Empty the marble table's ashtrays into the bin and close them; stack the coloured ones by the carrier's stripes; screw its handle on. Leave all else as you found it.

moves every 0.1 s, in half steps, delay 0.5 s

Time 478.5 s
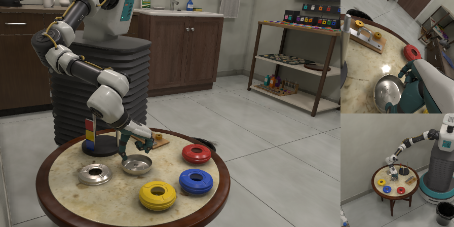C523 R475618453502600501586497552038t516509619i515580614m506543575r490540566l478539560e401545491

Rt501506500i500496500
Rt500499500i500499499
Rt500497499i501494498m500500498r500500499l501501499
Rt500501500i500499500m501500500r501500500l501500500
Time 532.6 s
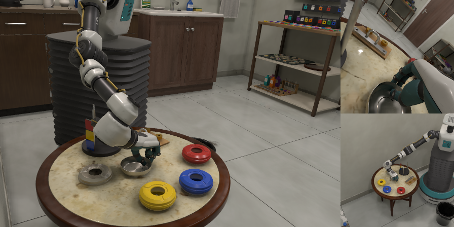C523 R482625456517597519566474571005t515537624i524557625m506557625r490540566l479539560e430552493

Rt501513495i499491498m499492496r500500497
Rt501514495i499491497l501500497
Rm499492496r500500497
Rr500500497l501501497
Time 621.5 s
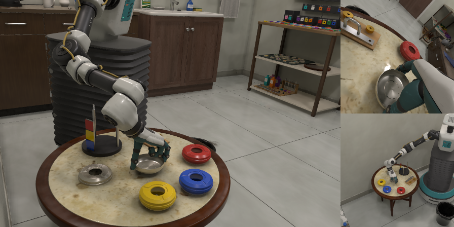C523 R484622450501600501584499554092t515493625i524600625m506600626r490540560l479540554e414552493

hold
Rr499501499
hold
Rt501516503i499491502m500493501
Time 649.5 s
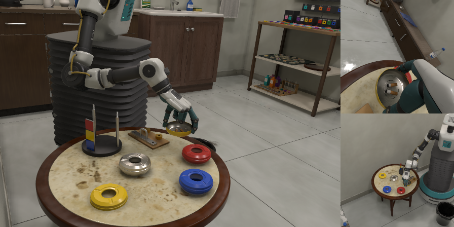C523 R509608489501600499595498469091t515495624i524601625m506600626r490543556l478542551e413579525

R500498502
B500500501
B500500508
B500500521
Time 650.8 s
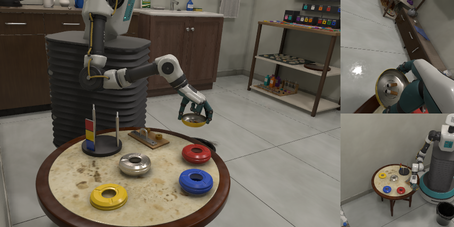C523 R526608511501600500599499487091t515495624i524601625m506600626r490543556l478542551e427582532

B500500552
B500500541
B500500528
B500500513
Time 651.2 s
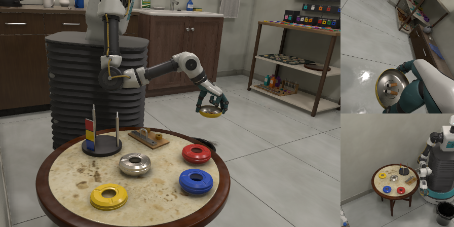C523 R545608536501600500600499509091t515495624i524601625m506600626r490543556l478542551e444582536

Rt500523502m500490500
hold
hold
hold
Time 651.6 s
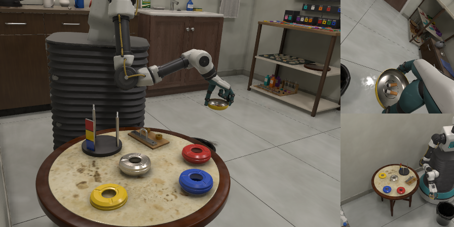C523 R555608558501600500597499525091t516494624i523600625m506599626r490543556l478542551e455582541

R490512518498492500500
R482530538498482502500t499523502
R470552562500470504500
R462564580504462504500
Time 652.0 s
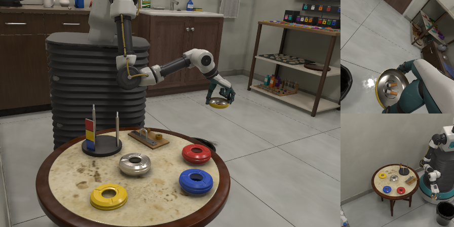C523 R556608561501600501596499528091t516494624i523600625m506599626r490543556l478542551e457582542

R458570592514460508500
R460568598524462514500
R466560594536472522500
R470548586546484530500
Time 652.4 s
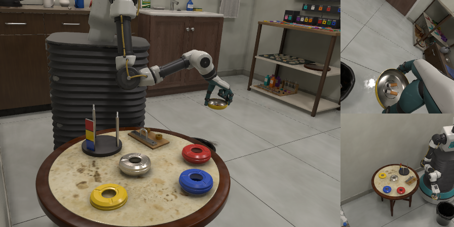C523 R555611564501600500594499533091t516494624i523600625m506599626r490543556l478542551e455583546

R476534574548496536500
R480526562548504540500
R482518552546508542500
R484514544544510544500
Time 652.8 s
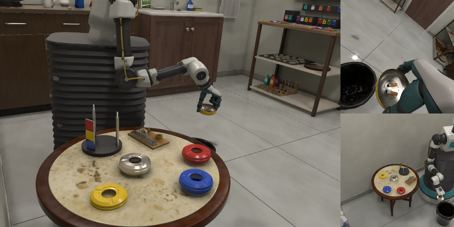C523 R548624580495600506584501555091t515494624i523600625m506599626r490543556l478542550e452586558

R486512536542514544500
R488510532540516544500
R490508524538518544500
R490504518536518544500
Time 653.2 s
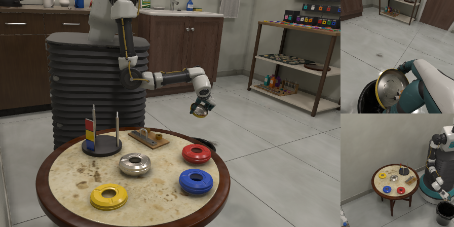C523 R540634600470587538578500562091t515494624i523600625m506599626r490543556l478542550e458585559

R492502512536520544500
R494502510536522544500
R498502506534522544500
R498500502534522544500
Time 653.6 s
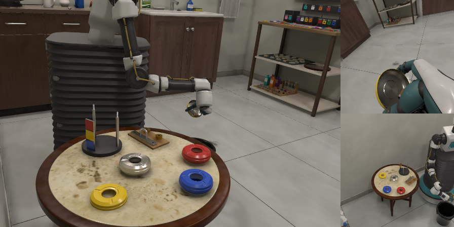C523 R537637609451559564582507556091t515494624i523600625m506599626r490543556l478542550e465584558

R498498500534524544500
R498498496534526544500
R502496494534526544500
R504494492534524542500
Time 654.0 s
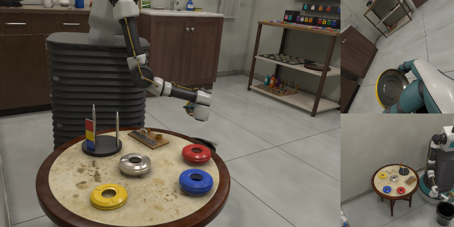C523 R535637612448527581585518549091t515494624i523600625m506599626r490543556l478542550e470583557

R504492494536524540500
R502492494538522540500
R500492494534520536500
R500492494528516528500
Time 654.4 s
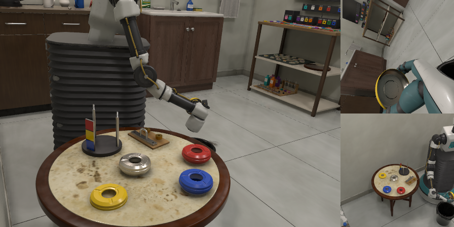C523 R536636613462486591584537540091t515494624i523600625m506599626r490543556l478542550e473582556

R498494498518510516500t500522502i500485503
hold
R498496502
hold
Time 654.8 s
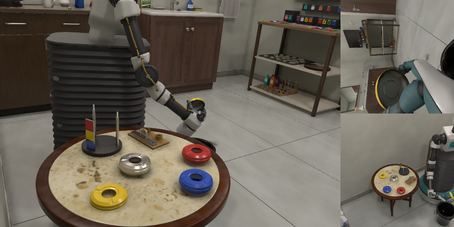C523 R538634611487454588577551538091t515494624i523600625m506599626r490543556l478542550e475581557

hold
hold
hold
hold
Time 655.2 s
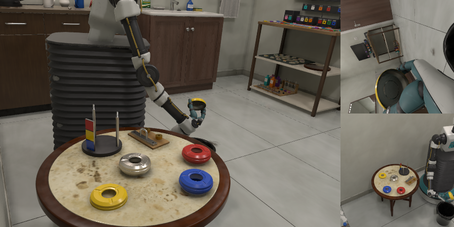C523 R538633610501441581573556539091t514494624i524600625m506599626r490543556l478542550e475581559

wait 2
R510492486484492490500t502522502i498485502
R520486472470482478500
R526480460458476468500
R526480460454476468500
R526478458454478468500
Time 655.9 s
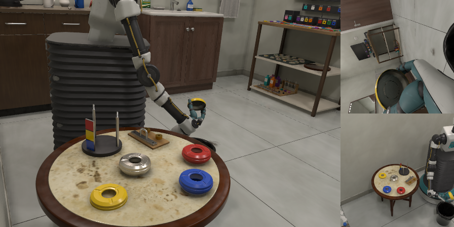C523 R538633610501441581573556539091t514494624i524600626m506599626r490543556l478542550e476581559

R524478460456480468500
R522476462456480466500
R522474462454480466500
R520474462452482466500
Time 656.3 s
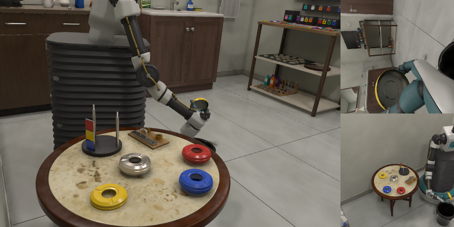C523 R542632604482462591577552537091t514493624i523599626m506599626r490543556l478542550e475581554

R520472462450484466500
R518470462450484466500
R516468462450484466500
R514468460452486466500
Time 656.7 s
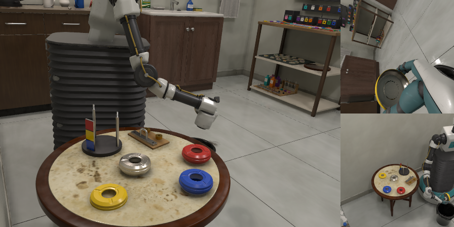C523 R546629596463499593583544533091t514493624i523599626m506599626r490543556l478542550e474579546

R512466460450486464500
R510464462450488464500
R508462462450490464500t503523502
R506460460448490464500
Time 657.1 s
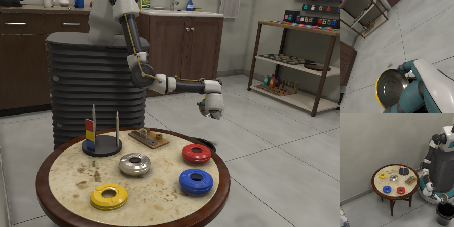C523 R551626587458541581589535529091t514493624i523599626m506599626r490543556l478542550e471578541

R504460458448492464500
R502456456448494464500
R502454456450496466500
R502458460456498470500t500523502
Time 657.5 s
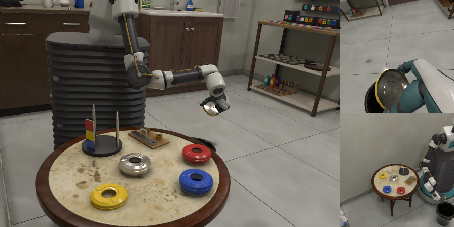C523 R554621578467576556594521527091t515493624i523599626m506599626r490543556l478542550e467578538

R500466468464498476500
R500480482478498486500
R500490494
hold
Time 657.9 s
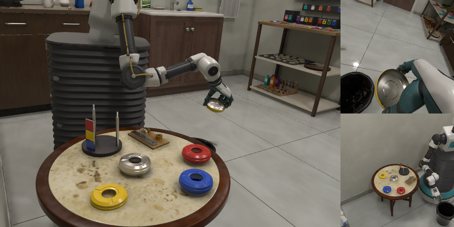C523 R555613567487597522596507527091t516493624i523600626m506599626r490543556l478542550e461580539

hold
Rt499523502m501491500
hold
R498498502
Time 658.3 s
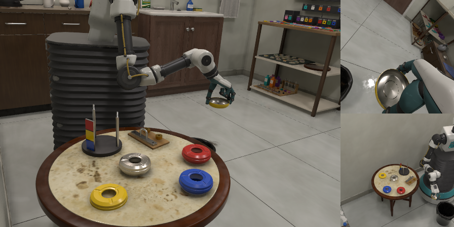C523 R556608561501600501596499528091t516494624i523600626m506599626r490543556l478542550e457581541

hold
hold
hold
B500500497
B500500487
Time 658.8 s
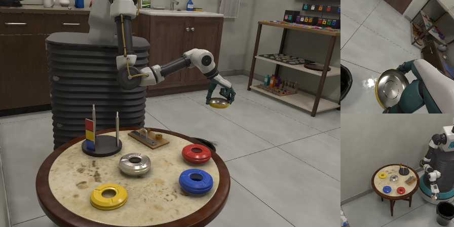C523 R557608561501600501596499528090t515494624i523600626m506599626r490543556l478542550e457582542

B500500472
B500500458
B500500446
B500500436
B500500430
B500500426
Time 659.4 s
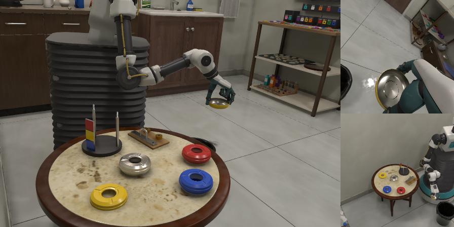C523 R556608559501600501596499526090t515494624i524600626m507599626r490543556l478542550e456582541

B500500427
B500500430
Rt502522502m500491500 B500500435
B500500443
